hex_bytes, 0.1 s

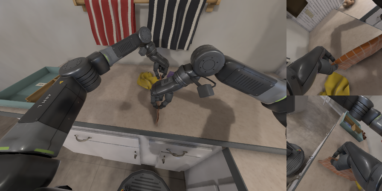R 64 308 253, 1 100 0, -99 1 15, 0, tips 15 41 122, 16 54 124, 7 45 63, -10 43 56, -22 42 51. L 94 308 469, 0 100 0, -99 0 15, 0, tips 15 -40 123, 17 -54 124, 7 -45 63, -10 -43 56, -22 -42 51. Base. Head 8 42. Camera 431, 0 69 72, 100 1 0

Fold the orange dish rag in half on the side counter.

800800800800800800FFF800800800800800800800800800800800800800800800800800800800800800FFD800800800800800800800800800800800800800800800800800800800800
